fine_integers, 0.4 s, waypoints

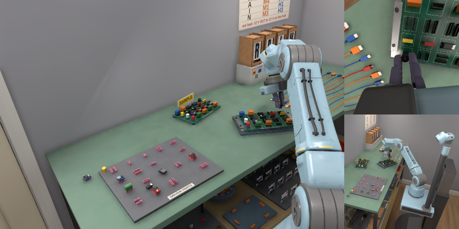R 476 -434 59, -37 7 -93, 22 98 -1, 13. Base. Camera -110 469 577, 75 -47 -47, -57 -82 -8
47636,-43400,5947,-3066,-27379,-464,1299,0,0,0

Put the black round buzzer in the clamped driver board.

47575,-43457,4963,-3687,-27344,-750,0,1,-7,0
